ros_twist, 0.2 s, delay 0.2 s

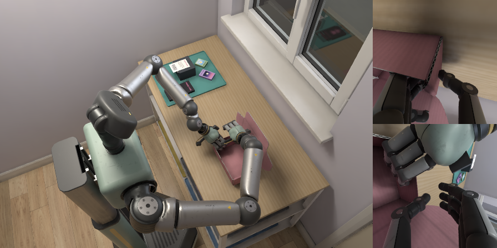R 585 109 896, 4 76 -65, -10 65 76, 17, tips 0 -18 145, 23 16 146, 0 17 147, -23 16 147. L 548 108 805, 57 -26 -78, 15 97 -21, 13, tips 0 14 142, 23 -20 147, 0 -16 146, -23 -13 145. Base. Camera 140 -598 2202, 16 53 -83, 92 -39 -7

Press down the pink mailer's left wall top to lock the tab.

right_twist: {linear: {x: 0.001, y: 0.023, z: -0.085}, angular: {x: 0.04, y: 0.01, z: 0.03}}
right_gripper: {position: 0.017}
right_thumb: {thumb_x: 0.000, thumb_y: 0.000, thumb_z: 0.000}
right_index: {index_x: 0.000, index_y: 0.000, index_z: 0.000}
right_middle: {middle_x: 0.000, middle_y: 0.000, middle_z: 0.000}
right_ring: {ring_x: 0.000, ring_y: 0.000, ring_z: 0.000}
left_twist: {linear: {x: 0.000, y: 0.002, z: 0.000}, angular: {x: 0.00, y: 0.00, z: 0.00}}
left_gripper: {position: 0.000}
left_thumb: {thumb_x: 0.000, thumb_y: 0.000, thumb_z: 0.000}
left_index: {index_x: 0.000, index_y: 0.000, index_z: 0.000}
left_middle: {middle_x: 0.000, middle_y: 0.000, middle_z: 0.000}
left_ring: {ring_x: 0.000, ring_y: 0.000, ring_z: 0.000}
cmd_vel: {linear: {x: 0.000, y: 0.000}, angular: {z: 0.00}}
